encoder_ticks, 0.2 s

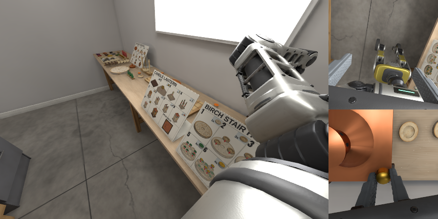R joints 105 43 95 67 74 81 149, 176 -718 1045, 0 0 -100, 98 22 0, 24. L joints 157 31 -107 83 146 -115 57, 305 152 1414, 0 0 -100, 0 -100 0, 110. Torso joints 488. Base. Head -35 40. Camera 110 -49 1371, 63 -44 -64, -57 -82 0
3246,2540,3124,2806,2886,2968,3745,24,3839,2398,828,2997,3709,736,2695,110,488,0,0,2048,1651,2502

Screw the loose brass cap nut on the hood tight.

3232,2539,3118,2807,2903,2978,3929,0,3839,2398,828,2997,3709,736,2695,110,488,0,0,2048,1651,2502
